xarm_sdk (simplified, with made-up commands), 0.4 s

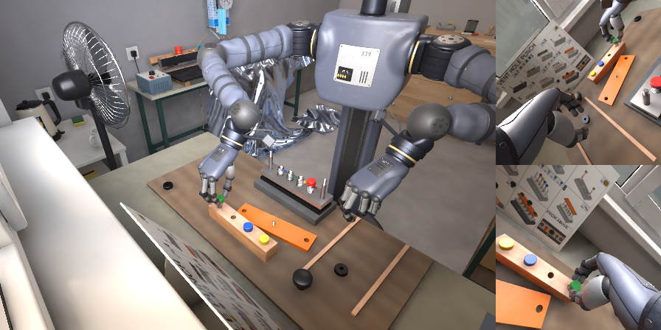R 644 -130 86, 3 0 -100, 98 -17 3, 17, tips 15 30 124, 23 61 125, 6 63 125, -10 40 59, -21 39 53. L 561 193 146, 0 0 -100, -86 50 0, 28, tips 15 -25 124, 24 -69 125, 6 -69 125, -10 -40 66, -21 -39 60. Base. Camera 1083 280 596, -67 -48 -57, -58 81 -1
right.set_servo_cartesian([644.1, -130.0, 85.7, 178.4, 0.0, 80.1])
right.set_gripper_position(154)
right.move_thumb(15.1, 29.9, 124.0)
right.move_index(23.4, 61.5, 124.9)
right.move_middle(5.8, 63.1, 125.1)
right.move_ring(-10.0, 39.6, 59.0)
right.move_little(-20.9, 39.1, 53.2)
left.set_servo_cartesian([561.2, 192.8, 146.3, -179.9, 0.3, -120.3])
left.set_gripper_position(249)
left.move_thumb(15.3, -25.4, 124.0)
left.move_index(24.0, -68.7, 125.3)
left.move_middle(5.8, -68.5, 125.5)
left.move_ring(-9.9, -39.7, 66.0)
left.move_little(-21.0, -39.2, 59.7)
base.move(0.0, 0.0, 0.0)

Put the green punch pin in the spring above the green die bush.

right.set_servo_cartesian([619.0, -115.9, 132.3, 178.4, -0.1, 85.2])
right.set_gripper_position(17)
right.move_thumb(16.0, 39.6, 120.8)
right.move_index(22.7, 57.3, 123.8)
right.move_middle(5.8, 58.0, 123.0)
right.move_ring(-9.8, 41.2, 57.1)
right.move_little(-20.6, 40.0, 51.9)
left.set_servo_cartesian([560.7, 192.8, 146.6, -179.9, 0.3, -120.3])
left.set_gripper_position(247)
left.move_thumb(15.6, -25.6, 124.1)
left.move_index(24.0, -68.0, 125.4)
left.move_middle(5.8, -68.6, 125.5)
left.move_ring(-9.9, -39.7, 66.2)
left.move_little(-20.7, -39.2, 59.7)
base.move(0.2, 0.0, 0.0)
